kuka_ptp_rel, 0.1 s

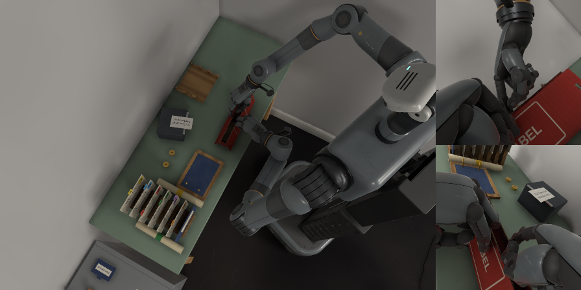R joints 86 27 -127 77 -12 14 119, 496 67 860, -21 -2 -98, 39 91 -10, 0, tips 35 77 95, 29 109 120, 6 40 64, -13 38 59. L joints 12 42 -77 100 -58 -78 115, 454 115 859, 62 11 -77, -76 -13 -63, 0, tips 23 -44 81, 23 -47 123, 6 -44 75, -13 -40 67. Torso joints 756. Base. Camera 100 537 2267, 23 -19 -95, -66 -76 -1

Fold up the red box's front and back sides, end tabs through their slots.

R: PTP_REL {A1 -0.07, A2 -0.01, A3 -0.02, A4 -0.02, A5 0.01, A6 0.23, A7 -0.08}
L: PTP_REL {A1 0.05, A2 -0.06, A3 0.02, A4 -0.37, A5 -0.24, A6 0.08, A7 0.38}
